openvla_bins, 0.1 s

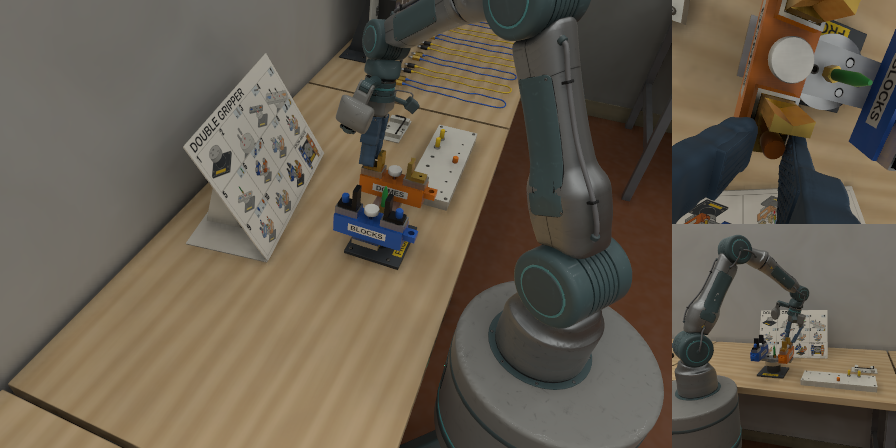R 69 -139 1158, -12 88 47, -37 40 -84, 21. Base. Camera 1695, 3 -74 -67

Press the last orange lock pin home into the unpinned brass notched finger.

128 128 128 128 128 128 60 128 128 128
